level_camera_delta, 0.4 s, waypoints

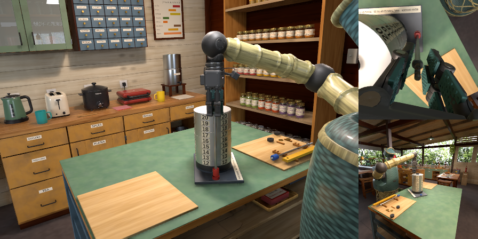R 117 238 933, -1 100 -1, -37 -1 -93, 24. Camera 529, -2 27 96, 100 6 0

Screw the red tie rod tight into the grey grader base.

R500500500500500500476
